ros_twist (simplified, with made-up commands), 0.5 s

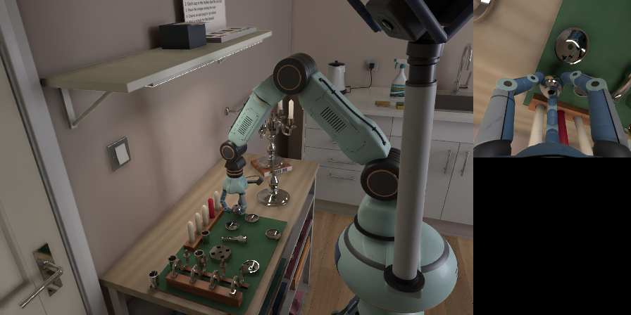R 474 -59 43, 0 0 -100, 9 100 0, 33, tips 0 -24 147, 20 12 146, -22 13 146. Base. Camera 34 921 775, 36 -83 -43, -92 -38 -4

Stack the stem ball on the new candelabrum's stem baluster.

twist: {linear: {x: -0.063, y: -0.104, z: 0.161}, angular: {x: 0.05, y: 0.00, z: 0.00}}
gripper: {position: 0.017}
thumb: {thumb_x: 0.000, thumb_y: 0.007, thumb_z: -0.003}
index: {index_x: -0.009, index_y: -0.003, index_z: -0.003}
middle: {middle_x: 0.011, middle_y: -0.004, middle_z: -0.006}
cmd_vel: {linear: {x: 0.000, y: 0.000}, angular: {z: 0.000}}
